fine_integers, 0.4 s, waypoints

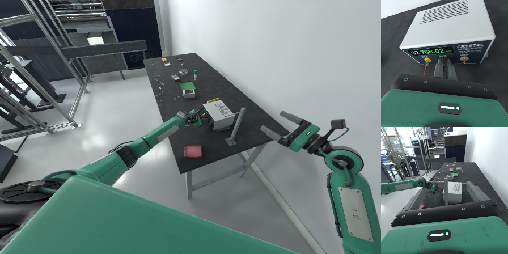R 563 -194 303, 64 77 -7, 77 -63 13, 110. L 779 103 41, 68 -53 -51, -73 -56 -40, 8. Camera 130 21 656, 65 19 -74, 28 -96 0
56313,-19375,30318,-17451,-9590,-17261,11000,77944,10278,4076,22382,-14294,15088,817

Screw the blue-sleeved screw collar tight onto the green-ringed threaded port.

56397,-19360,30278,-17451,-9597,-17264,11000,77593,10246,3854,21659,-18501,18901,2017
